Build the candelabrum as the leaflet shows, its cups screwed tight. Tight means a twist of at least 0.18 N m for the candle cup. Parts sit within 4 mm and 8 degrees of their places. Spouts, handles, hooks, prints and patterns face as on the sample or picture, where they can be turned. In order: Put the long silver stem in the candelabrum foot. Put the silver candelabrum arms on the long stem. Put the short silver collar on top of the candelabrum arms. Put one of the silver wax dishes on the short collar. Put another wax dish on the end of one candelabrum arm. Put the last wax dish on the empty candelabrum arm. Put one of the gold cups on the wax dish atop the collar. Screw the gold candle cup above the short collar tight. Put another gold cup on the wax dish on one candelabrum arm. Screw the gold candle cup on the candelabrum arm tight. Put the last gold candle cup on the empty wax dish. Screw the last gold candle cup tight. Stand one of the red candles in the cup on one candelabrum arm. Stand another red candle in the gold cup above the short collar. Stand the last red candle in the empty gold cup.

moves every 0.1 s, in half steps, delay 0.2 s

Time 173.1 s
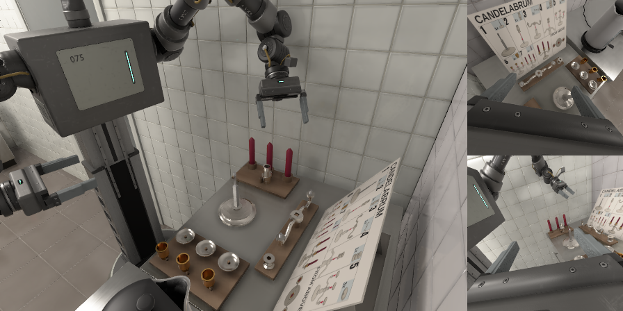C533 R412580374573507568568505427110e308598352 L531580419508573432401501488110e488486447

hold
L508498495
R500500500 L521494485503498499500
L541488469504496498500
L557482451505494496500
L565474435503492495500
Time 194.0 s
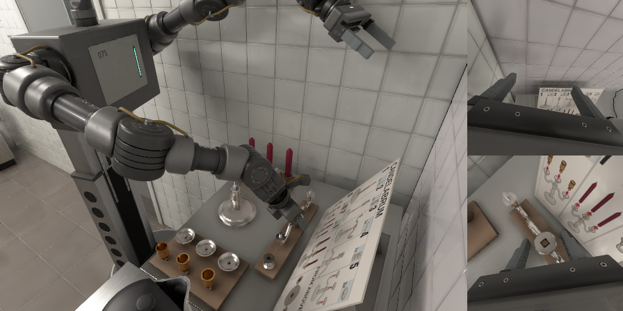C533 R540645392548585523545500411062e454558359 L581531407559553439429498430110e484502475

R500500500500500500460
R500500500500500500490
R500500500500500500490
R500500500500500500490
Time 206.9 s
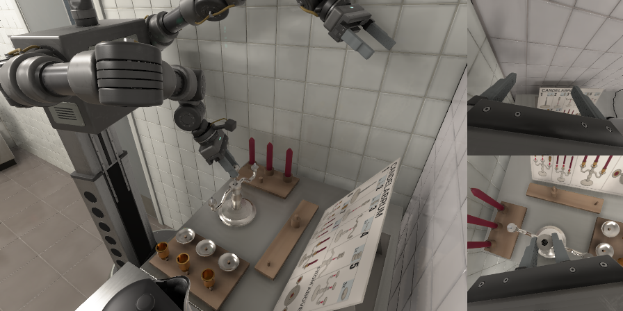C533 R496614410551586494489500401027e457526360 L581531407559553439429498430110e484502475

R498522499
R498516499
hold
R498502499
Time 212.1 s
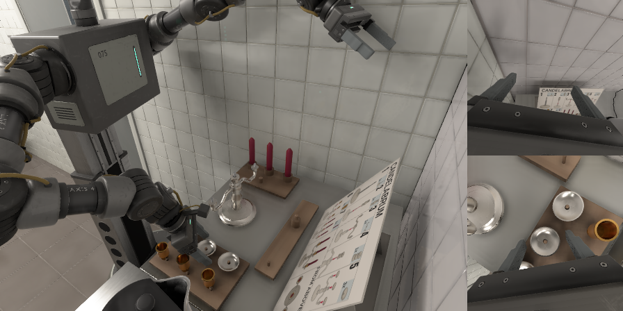C533 R474648369545589508517500401078e408556319 L581531407559553439429498430110e484502475

R499500502500500500471
hold
hold
hold
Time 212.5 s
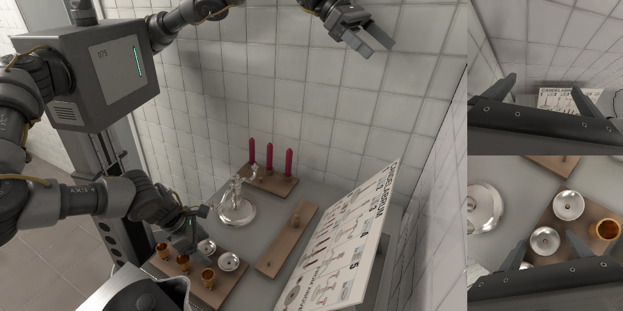C533 R474648369545589508517500401071e408556319 L581531407559553439429498430110e484502475

hold
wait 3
R500482500
R500462500
R502432504500502500500
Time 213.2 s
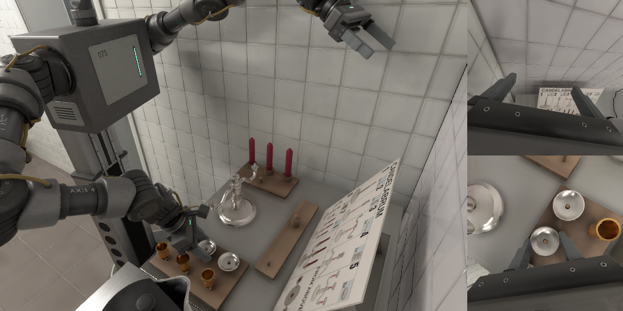C533 R474648369545589508517500401054e408556319 L581531407559553439429498430110e484502475

R503412507e509442494
R508394514500504500500e522426499
R512388522499506502500
R519388533499506502500
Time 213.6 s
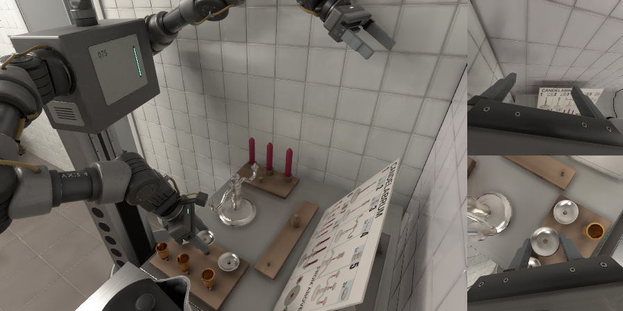C533 R474636370545589508516500401054e408549318 L581531407559553439429498430110e484502475

R526392545500508500500
R532406561500508500500
R540418575499506502500
R546438588499506502500e603432580
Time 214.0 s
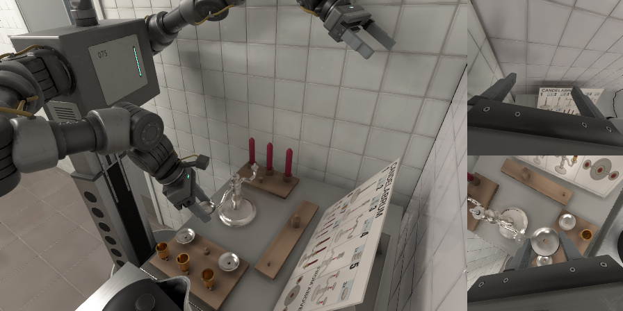C533 R478614376545589506511501401054e417533321 L581531407559553439429498430110e484502475

R551460599500508500500e605446592
R552492601498508499500
R548518597
R538540574500502500500
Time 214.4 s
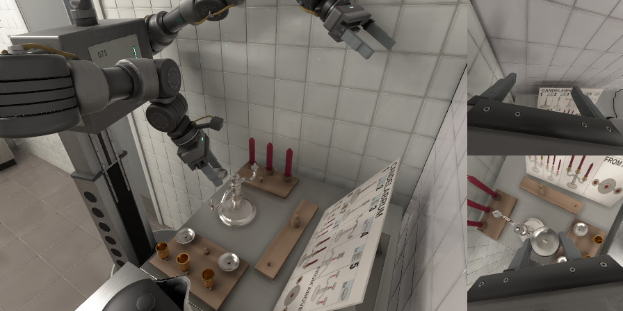C533 R487601393545589503506500400054e436520336 L581531407559553439429498430110e484502475

R526552549
R513546525501502498500
R504530509
hold
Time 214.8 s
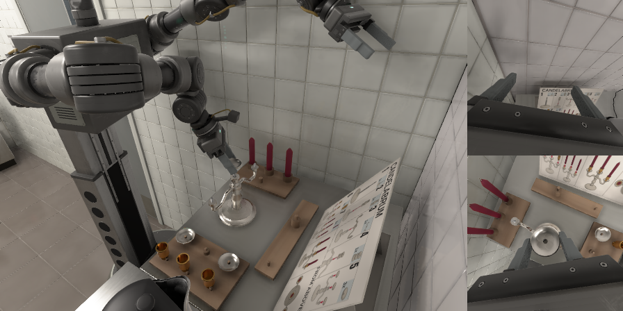C533 R495607409545589501504499400054e451524352 L581531407559553439429498430110e484502475

R497504501
hold
hold
hold
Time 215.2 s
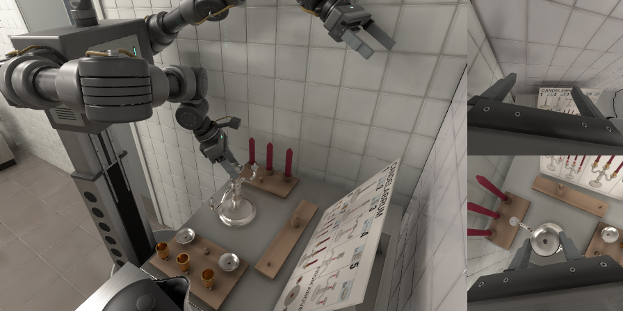C533 R495611410546589501503500400054e453528354 L581531407559553439429498430110e484502475

R500502500
R498504499
R497508501
R497510501
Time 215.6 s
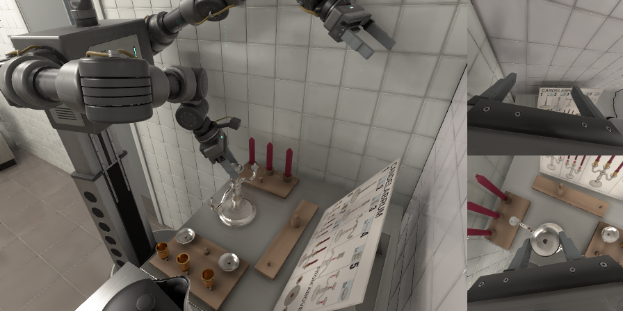C533 R495612410546589501503500400054e453528354 L581531407559553439429498430110e484502475

R500510500
R500510500
R500512500
R498512499
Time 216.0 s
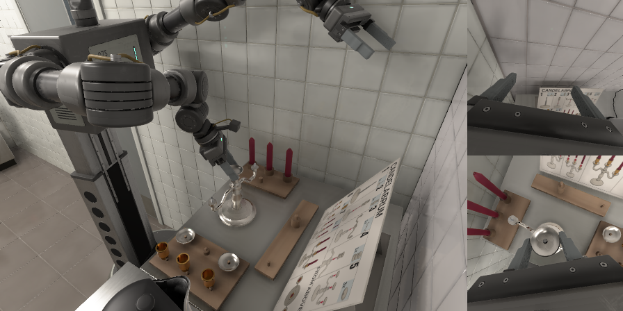C533 R495614410546589501503500400054e453529353 L581531407559553439429498430110e484502475

R498510499
R498508499
R498508499
R498510499
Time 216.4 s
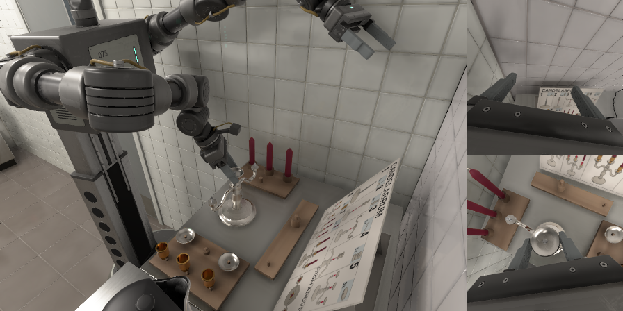C533 R495616410546589501503500400054e453531353 L581531407559553439429498430110e484502475

R498508499
R498500499
hold
hold
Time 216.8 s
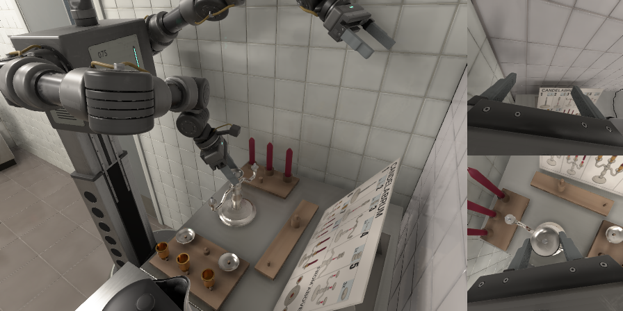C533 R495617410546589501503500400054e453532353 L581530407559553439429498430110e484502475

hold
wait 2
R498500499500500500515
hold
hold
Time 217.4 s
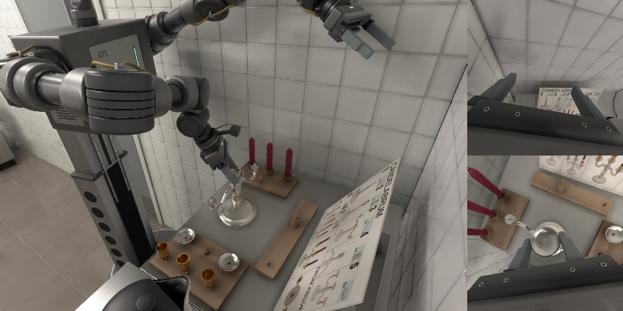C533 R495617410546589501503500400054e453532353 L581531407559553439429498430110e484502475

hold
hold
hold
hold
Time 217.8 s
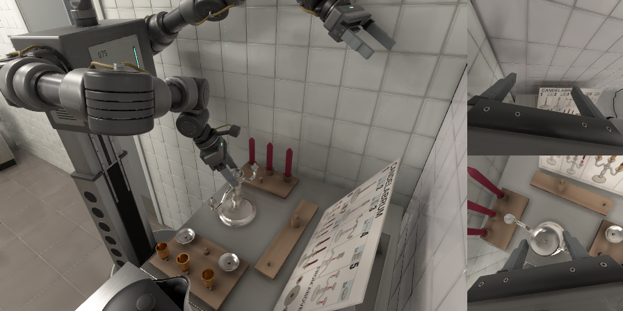C533 R495617410546589501503500400069e453532353 L581531407559553439429498430110e484502475

R500482500
R497466498
R486456489
R467462477499500502503
R447480457
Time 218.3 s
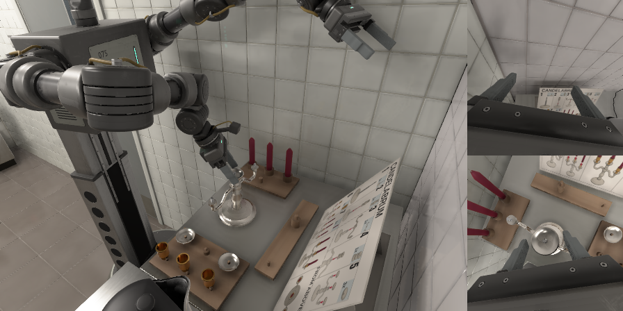C533 R495614410546589501503500400069e453530353 L581531407559553439429498430110e484502475

R428504442
R419528434
R418544431502498501505
R420556435e425552424
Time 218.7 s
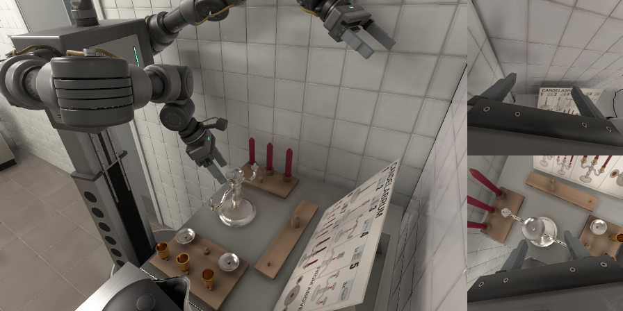C533 R485609402546589501503500400072e446526345 L581531407559553439429498430110e484502475

R423564439
R428572445
R437580450
R454576461
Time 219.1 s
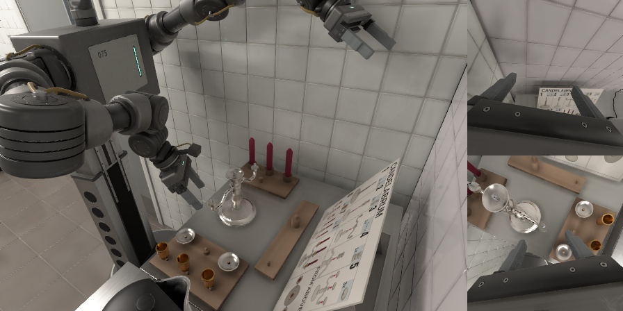C533 R469620389545589502504500400077e431536330 L581531407559553439429498430110e484502475

R469568474500500500503
R482548487
R493528496
R499512502
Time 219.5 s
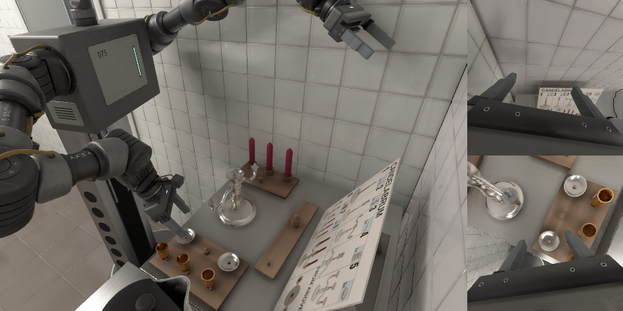C533 R459635380545589502504500400077e413552321 L581531407559553439429498430110e484502475

hold
R500500500
hold
hold
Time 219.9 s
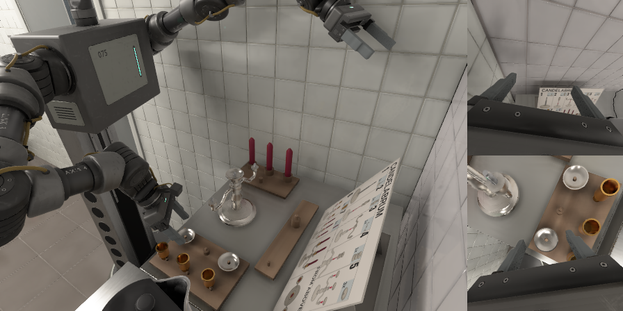C533 R458639380545589502504500400080e409556320 L581531407559553439429498430110e484502475

hold
hold
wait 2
R502510501
R503522502
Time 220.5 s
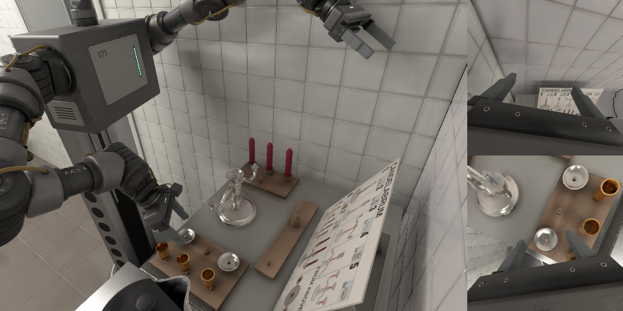C533 R458639380545589502504500400080e409556320 L581531407559553439429498430110e484502475

R502534501
R502538501
R499530502
R499518502e494512501
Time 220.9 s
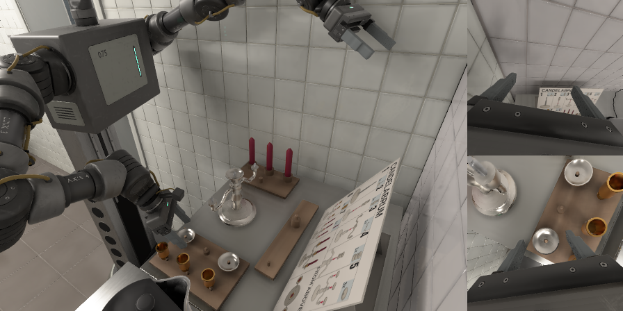C533 R458644380545589502504500400080e408559320 L581531407559553439429498430110e484502475

R500508500e498502499
hold
hold
R499500502498500499469
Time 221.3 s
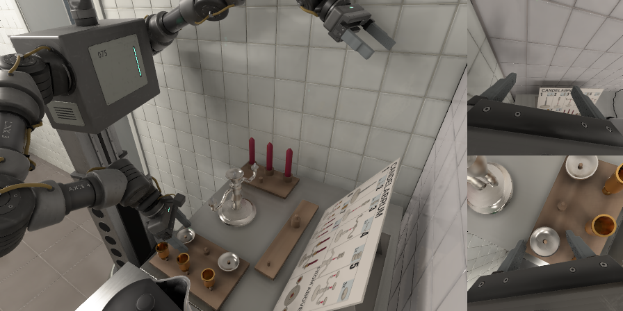C533 R458648380545589502504500400080e407562320 L581531407559553439429498430110e484502475

hold
R499500502500500500500
hold
hold
